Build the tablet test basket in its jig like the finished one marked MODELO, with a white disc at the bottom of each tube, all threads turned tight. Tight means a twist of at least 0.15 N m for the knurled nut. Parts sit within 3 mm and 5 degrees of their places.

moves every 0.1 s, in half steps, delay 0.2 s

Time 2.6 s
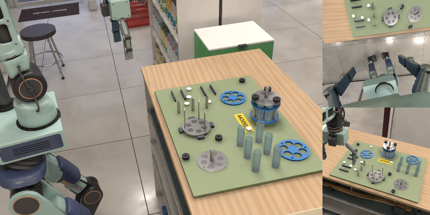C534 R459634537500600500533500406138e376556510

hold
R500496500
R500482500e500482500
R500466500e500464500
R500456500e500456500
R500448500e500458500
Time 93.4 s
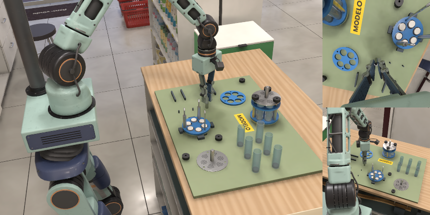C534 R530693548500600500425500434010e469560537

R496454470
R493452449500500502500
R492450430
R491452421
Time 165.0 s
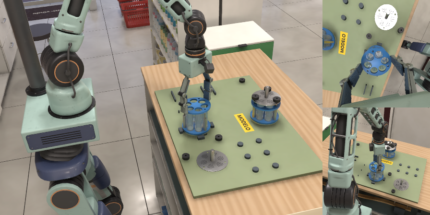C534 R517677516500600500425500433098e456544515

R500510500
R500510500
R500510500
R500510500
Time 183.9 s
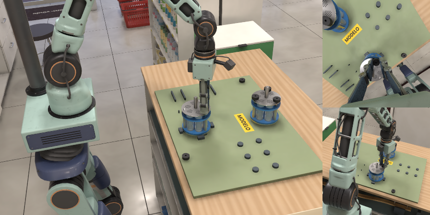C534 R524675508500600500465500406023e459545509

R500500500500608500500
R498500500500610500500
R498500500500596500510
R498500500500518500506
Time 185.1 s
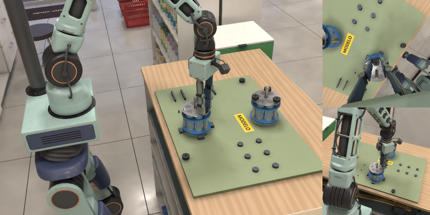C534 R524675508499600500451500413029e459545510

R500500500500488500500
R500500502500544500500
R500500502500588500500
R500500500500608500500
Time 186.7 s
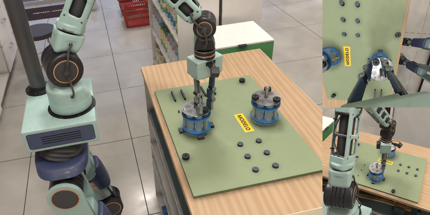C534 R524675508499600500420500440030e459545513

R500498500500398500485
R502498500500438500500
R502500500500488500500
R502500502500544500500
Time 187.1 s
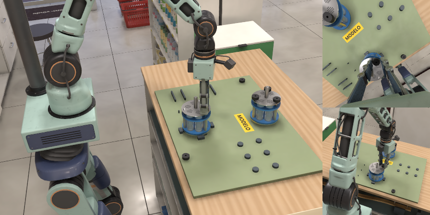C534 R524675508499600500480500402029e459545508

R500500502500588500500
R500500500500608500500
R500500500500610500500
R500502500500610500500
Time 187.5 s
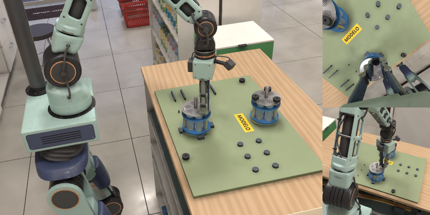C534 R524675508499600500475500403024e459545509

R500502500500608500500
R500502500500610500500
R500502498498594500510
R498502498498518500506
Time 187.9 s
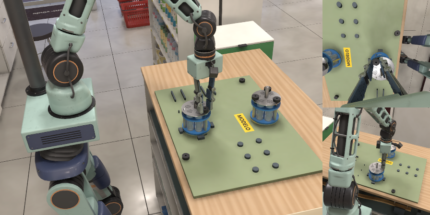C534 R524675508499600500407500463024e459546515

R498502498500434500500
R500498500500396500500
R502498500500388500500
R502500502500390500500
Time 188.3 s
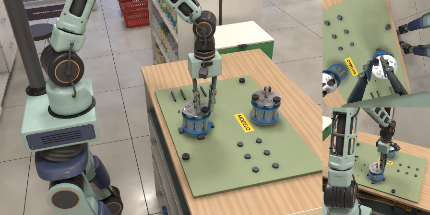C534 R524675508499600500403499478030e459546516

R500500500500390500500
R500498500502390500500
R500498500502398500500
R500500500500436500500
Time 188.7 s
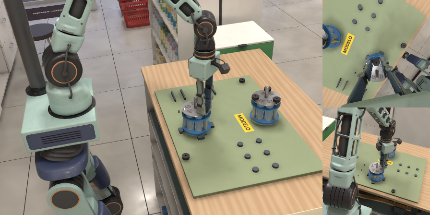C534 R524675508500600499452499412030e459545510

hold
hold
hold
R500500500500502500485
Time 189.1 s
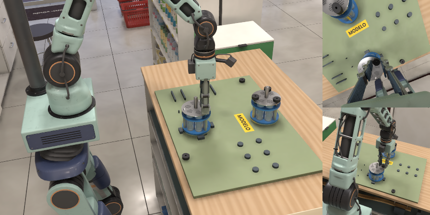C534 R524675508500600500499500400030e459545507

R500500500500510500500
R500500500500546500500
R500500502500586500500
R500500502500606500500
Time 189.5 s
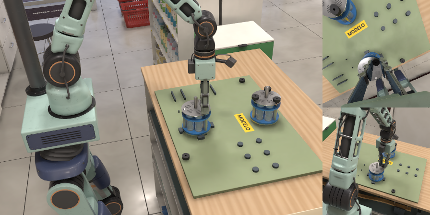C534 R524675508500600500491500400024e459545507

R500500502500608500500
R500500500500612500500
R500500500500612500500
R500500500500610500500e499506535
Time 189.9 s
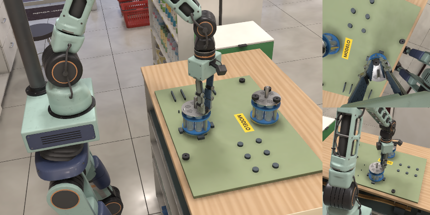C534 R524675508500600500424500435024e459545511

R500500500500594500510
R498500500500518500506
R498500500500434500500
R500500498500398500500
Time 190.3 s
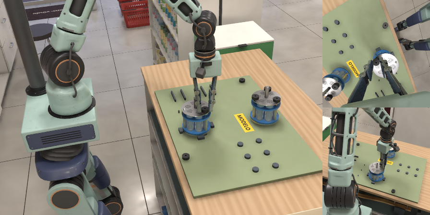C534 R524675508500600500400500500028e459546518

R502500500500392500500
R502500500500390500500
R500498500500388500500
R500498500500388500500
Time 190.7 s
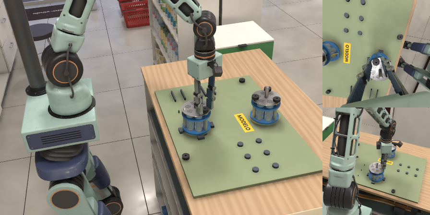C534 R524675508499600500420500440034e459545513

R500500500500398500485
R500500500500436500500
R500500500500486500500
R500500502500544500500
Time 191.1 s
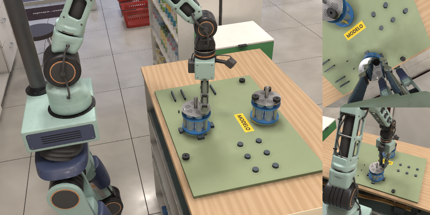C534 R524675508499600500495500400023e460545508

R500500502500588500500
R500500502500608500500
R500500502500612500490
R500500502500610500500
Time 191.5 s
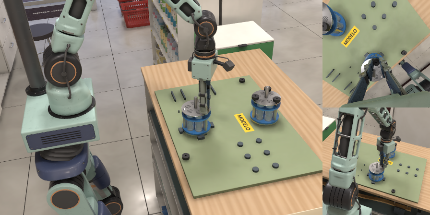C534 R524675508499600500456500410022e460545509

R500500500500610500500
R500502500500610500500
R498502500500594500510
R498500500500518500508
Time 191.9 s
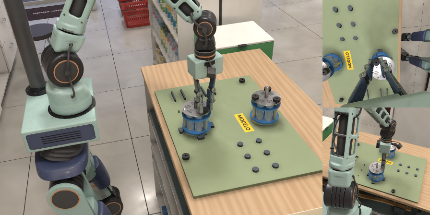C534 R524675508499600500404499472022e459546515

R498500500500436500500
R502500498500396498500
R502500500500390500500
R500500500500388500500
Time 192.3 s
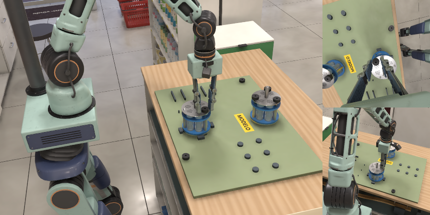C534 R524675508500600500405500468030e459546516

R500500500500390500500
R500500500500392500500
R502498500500398500485
R500498500500436500500
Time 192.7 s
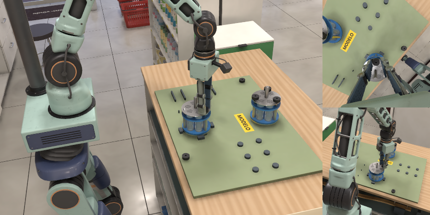C534 R524675508499600500461500408030e459545510

R500500500500486500500
R500500502500544500500
R500500502500590500500
R500502502500606500500
